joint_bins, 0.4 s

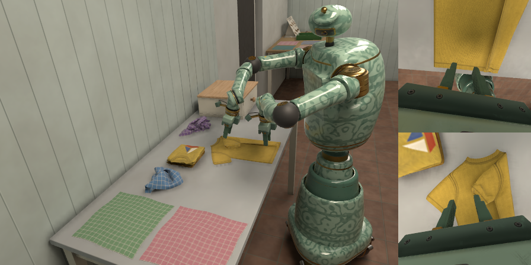R joints 98 2 -107 74 107 -94 129, 548 -7 891, 22 -16 -96, -43 -90 5, 40. L joints 89 29 -102 119 102 -86 90, 359 55 865, -6 -13 -99, -45 -88 14, 34. Torso joints 303. Base. Camera 610 1344 1558, 5 -90 -43, -100 -1 -9

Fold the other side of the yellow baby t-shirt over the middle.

129 130 128 132 128 128 130 92 129 126 128 128 128 127 131 79 128 151 174 130
